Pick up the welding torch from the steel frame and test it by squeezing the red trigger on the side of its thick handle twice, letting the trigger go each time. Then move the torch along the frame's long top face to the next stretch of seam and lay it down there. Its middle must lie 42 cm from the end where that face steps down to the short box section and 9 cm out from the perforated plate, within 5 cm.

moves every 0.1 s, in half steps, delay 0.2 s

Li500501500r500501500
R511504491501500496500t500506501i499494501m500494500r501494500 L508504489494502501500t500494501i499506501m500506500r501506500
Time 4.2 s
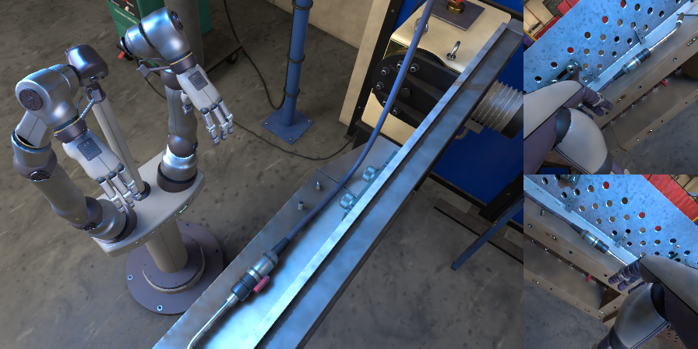C557 R422695371500600500571500430106t516488636i528615637m506616638r482616634 L468695415500600500429500570105t517512636i528385637m505384638r482384634

R528512476504500491500t500511501i499489501m500488500r501488500 L522508469486506505500t500489501i499511501m500512500r501512500
R547520460505502486500t500512501i499487500m500488500r501488500 L538512448481510506500t500488501i499513500m500512500r501512500
R561524448505502484500t500512500i499490500m500488500r501489500 L548516431478510506500t500488500i499511500m500512500r501512500
R570528442505502484500t500511500i499490500m500488500r501489500 L553520425478510506500t500499500i500499500m500501500r500505500
R572528441505502484500t500511500i499490500m500489500r501489500 L555520421478510506500t500492501i500503501m500503500r500505500
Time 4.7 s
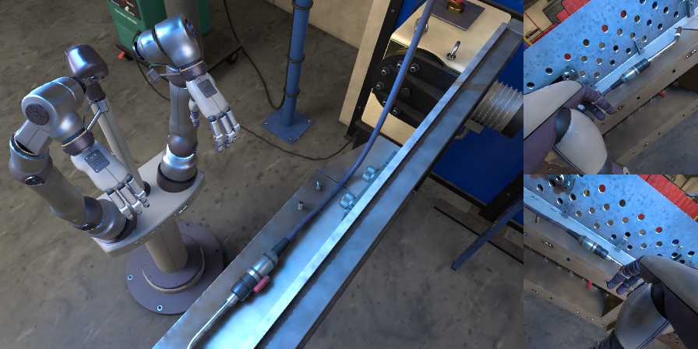C557 R430699365507600503571497429087t517500637i527602638m505604638r483604634 L473697407497599490433505574086t517500637i527398638m506396638r483396634

R572528441505500484500t500504500i500497500m500499500r501494500 L555520421476510505500t500498500i500503500m500503500r500502500
R572528439505500484500t500513499i499493499m500497499r500496500 L555520419476510505500i500502500m500505500r500503500
R571528440505502484500t500502500i500497500m500497500 L555520421478510503500t500500499i500501499m500504500
R570528442505502484500t500507500i500495500m500495500 L555520421476508505500t500498500i500502500
R572528441505502484500t500496500i500501500m500498500 L555520421476508505500t500498500
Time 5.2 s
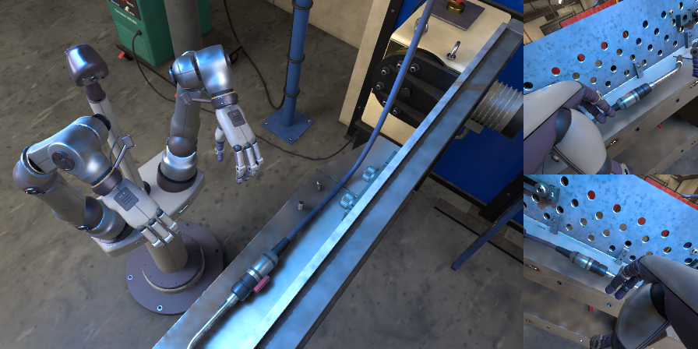C557 R452707348522597509569491429059t517516637i526590638m505592637r485592634 L489703383488595470440517578076t517495637i527401638m506403638r484403634

R572528439505502484500i500501500 L555520419478510506500t500491500i500504500m500503500
R571528440505502484500 L555520421478510506500t500483499i499508500m500506499
R572530439505502484500 L554520423476510505500t500499500i500499500m500501500
R571530443503502485500 L547518435476510505500t500507500i500498500m500498500
R569528444503502485500 L536516447478508506500
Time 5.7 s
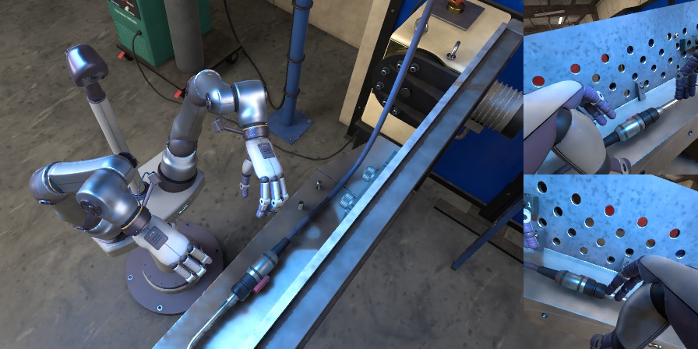C557 R472715332535593513567485427062t516512637i526590638m505590638r485591634 L503709361480586453446530579058t517482637i526408638m506408637r484403634

R560524452505502484500 L524508468485506504500m500498500
R547520460505502484500
R529510474502502487500 L501500498497500500500t500501500
hold
R501500498 L500500500
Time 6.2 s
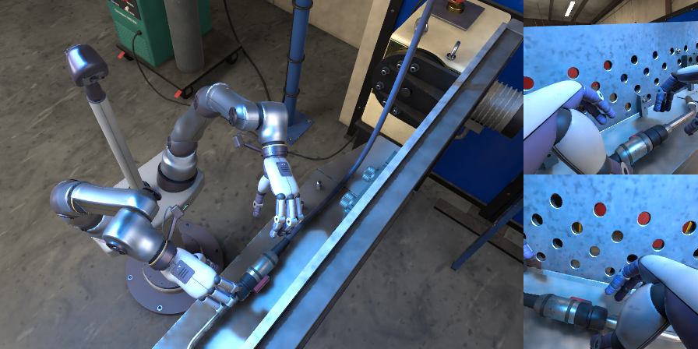C557 R486721321547587516564480426062t516512637i526590638m506590638r485591634 L509711354475580445449537577071t517492637i527405638m506404638r484403634

hold
hold
R504508498
R512520497500498500500
R519532494
R521538495
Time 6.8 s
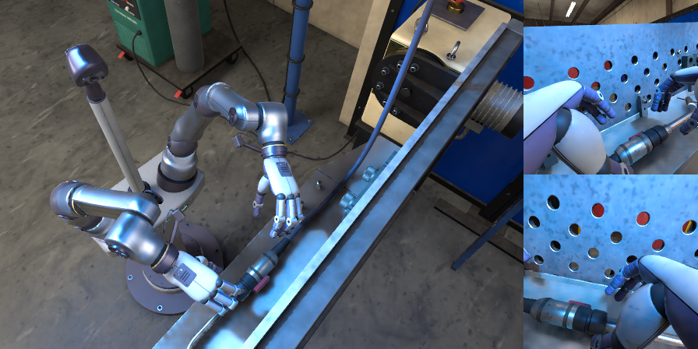C557 R487722320548586516563479426062t516512637i526590638m505590638r485591634 L509711354475580445449537577071t517493637i527405638m505404638r484403634

R521540498500498500500
R522536501t500501500
R520532503t500506500i499494500m500494500r501494500
R515522503t500512500i499488500m500489500r501488500
R509514501t500512500i499488500m500488500r501488500
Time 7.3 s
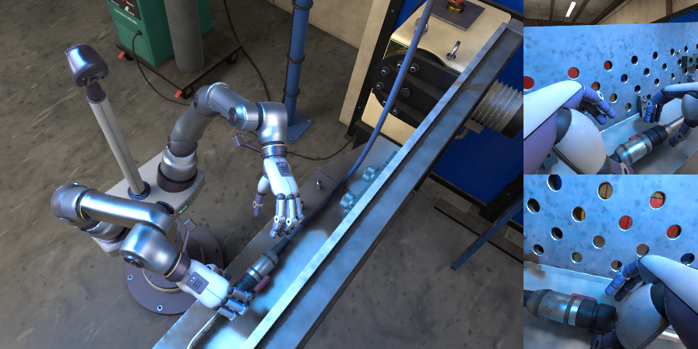C557 R492731320547586517565479427062t516512637i526590638m505590638r485591634 L509711354475580445449537577071t517493637i527405638m505404638r484403634

R503508500t500511500i499488500m500488500r501488500
R500504500t500497500i499487500m500488500r501487500
R500504500t500504499i500496499m500500499r500496500
Rt501516496i499493497m500499498
R500506500t502530493i499491496m500499498
